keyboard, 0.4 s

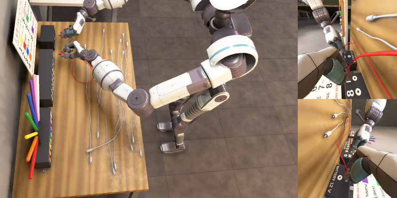R -326 1530 1374, -84 51 -19, 14 -12 -98, 0, tips 19 44 153, 25 71 156, 9 56 79. L -305 1530 1219, -86 51 -3, 11 12 -99, 0, tips 19 -44 153, 25 -72 155, 9 -56 79. Base. Camera 1608, 13 85 52, 99 -15 0

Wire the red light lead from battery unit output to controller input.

R> a2 f9 e1 L> a3 f10 s1
